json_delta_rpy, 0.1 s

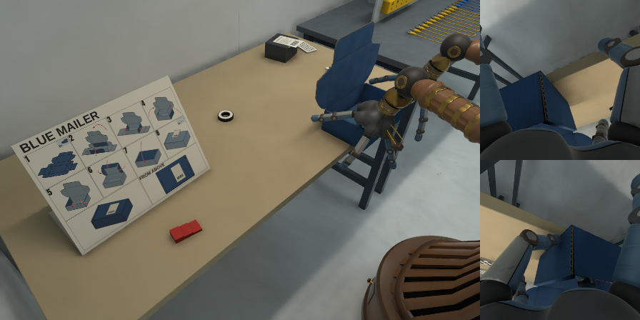R 512 -138 21, 37 13 -92, 21 95 22, 13, tips 0 -10 175, 136 0 165, -1 22 176, -135 0 166. L 511 130 15, 37 9 -92, -37 93 -6, 170, tips 0 95 179, 146 0 158, 0 -94 179, -146 0 158. Base. Camera 129 984 748, 54 -51 -68, -69 -72 -1

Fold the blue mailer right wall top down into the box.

{"right": {"position": {"x": -0.3, "y": 0.1, "z": 0.3}, "rotation": {"roll": 0.5, "pitch": 0.0, "yaw": 0.1}, "grip": 0.00, "index": {"index_x": -2.0, "index_y": 0.0, "index_z": 1.5}, "middle": {"middle_x": 0.1, "middle_y": 2.5, "middle_z": 1.6}, "ring": {"ring_x": 2.8, "ring_y": 0.0, "ring_z": 0.9}}, "left": {"grip": 0.85}}
